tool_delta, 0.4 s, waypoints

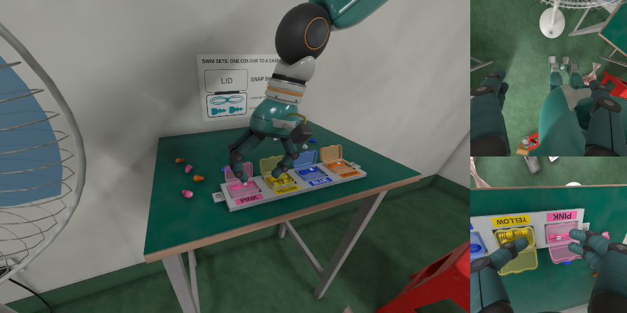R 48 207 274, -19 98 -7, -93 -21 -32, 60, tips 0 -39 138, 12 38 138, -12 38 138. L -227 -70 -103, 0 100 0, 70 0 71, 126, tips 0 75 145, 12 -74 147, -12 -74 147. Base. Head -45 31. Camera 247, 0 51 86, 100 0 0

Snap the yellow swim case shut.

R502470468500499500501t500500500i500500500m500501500 L500501499500501500500 B500500500
